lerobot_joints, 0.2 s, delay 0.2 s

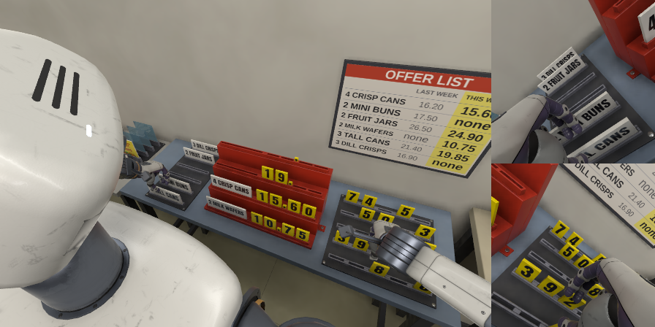R joints 80 78 -108 125 -149 50 -107, 471 -318 912, 4 0 -100, 100 0 4, 26, tips 15 26 124, 24 68 125, 6 67 125, -10 40 66, -22 39 60. L joints 75 89 -107 117 36 -33 59, 452 414 887, 4 0 -100, -100 1 -4, 26, tips 15 -26 124, 24 -67 126, 7 -67 125, -10 -40 66, -22 -39 59. Torso joints 744. Base. Camera 25 -206 1571, 64 37 -67, 44 -90 -8
{"right_j1.pos": 80.5, "right_j2.pos": 77.7, "right_j3.pos": -108.2, "right_j4.pos": 125.2, "right_j5.pos": -148.6, "right_j6.pos": 49.6, "right_j7.pos": -107.1, "right_grip.pos": 27, "right_thumb_x.pos": 14.9, "right_thumb_y.pos": 26.1, "right_thumb_z.pos": 124.1, "right_index_x.pos": 23.8, "right_index_y.pos": 67.5, "right_index_z.pos": 125.4, "right_middle_x.pos": 6.4, "right_middle_y.pos": 67.1, "right_middle_z.pos": 125.0, "right_ring_x.pos": -9.6, "right_ring_y.pos": 40.4, "right_ring_z.pos": 65.7, "right_little_x.pos": -21.5, "right_little_y.pos": 39.4, "right_little_z.pos": 59.8, "left_j1.pos": 75.4, "left_j2.pos": 89.0, "left_j3.pos": -107.3, "left_j4.pos": 117.2, "left_j5.pos": 36.5, "left_j6.pos": -33.2, "left_j7.pos": 58.5, "left_grip.pos": 27, "left_thumb_x.pos": 14.5, "left_thumb_y.pos": -25.9, "left_thumb_z.pos": 124.4, "left_index_x.pos": 24.0, "left_index_y.pos": -66.9, "left_index_z.pos": 125.7, "left_middle_x.pos": 6.6, "left_middle_y.pos": -67.2, "left_middle_z.pos": 125.0, "left_ring_x.pos": -9.8, "left_ring_y.pos": -40.2, "left_ring_z.pos": 65.8, "left_little_x.pos": -21.6, "left_little_y.pos": -38.9, "left_little_z.pos": 59.4, "t1.pos": 743.6, "forward.pos": 0.0, "left.pos": 0.0, "turn_left.pos": 0.0}

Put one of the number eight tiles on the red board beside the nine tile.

{"right_j1.pos": 77.2, "right_j2.pos": 81.0, "right_j3.pos": -109.4, "right_j4.pos": 122.5, "right_j5.pos": -152.2, "right_j6.pos": 43.4, "right_j7.pos": -107.5, "right_grip.pos": 27, "right_thumb_x.pos": 14.9, "right_thumb_y.pos": 26.2, "right_thumb_z.pos": 124.1, "right_index_x.pos": 23.7, "right_index_y.pos": 67.3, "right_index_z.pos": 124.8, "right_middle_x.pos": 6.3, "right_middle_y.pos": 67.9, "right_middle_z.pos": 125.0, "right_ring_x.pos": -9.6, "right_ring_y.pos": 40.5, "right_ring_z.pos": 65.7, "right_little_x.pos": -21.3, "right_little_y.pos": 39.4, "right_little_z.pos": 59.9, "left_j1.pos": 75.4, "left_j2.pos": 88.9, "left_j3.pos": -107.3, "left_j4.pos": 117.3, "left_j5.pos": 36.5, "left_j6.pos": -33.2, "left_j7.pos": 58.5, "left_grip.pos": 27, "left_thumb_x.pos": 14.5, "left_thumb_y.pos": -26.0, "left_thumb_z.pos": 124.4, "left_index_x.pos": 24.0, "left_index_y.pos": -66.8, "left_index_z.pos": 125.7, "left_middle_x.pos": 6.6, "left_middle_y.pos": -67.1, "left_middle_z.pos": 125.0, "left_ring_x.pos": -9.9, "left_ring_y.pos": -40.1, "left_ring_z.pos": 65.8, "left_little_x.pos": -21.4, "left_little_y.pos": -38.9, "left_little_z.pos": 59.5, "t1.pos": 743.6, "forward.pos": 0.0, "left.pos": 0.0, "turn_left.pos": 0.0}
